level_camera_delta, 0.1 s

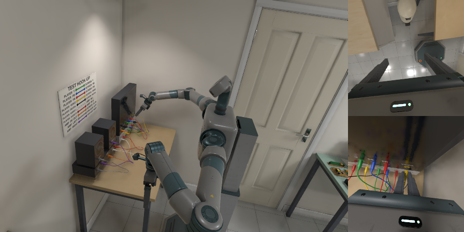R -235 966 1802, -54 84 9, 16 0 99, 11. L -9 802 717, 0 100 0, 16 0 99, 128. Base. Camera 1918, 6 46 89, 99 -13 0

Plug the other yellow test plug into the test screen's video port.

R493500501500500500489 L500500500 B500500500
